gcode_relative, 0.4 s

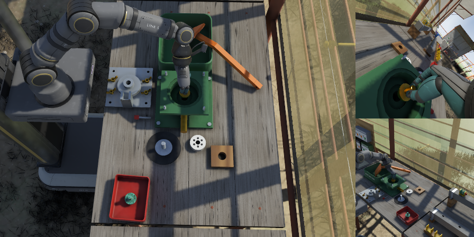R 541 -2 110, 0 -1 -100, 0 -100 1, 1, tips 13 29 105, 13 49 106, 6 37 53. Base. Camera 531 -585 1224, -1 39 -92, 100 2 0

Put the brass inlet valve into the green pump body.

G91 G1 X-0.8 Y0.6 Z-6.6 A0.0 B0.0 C0.0 S0.0
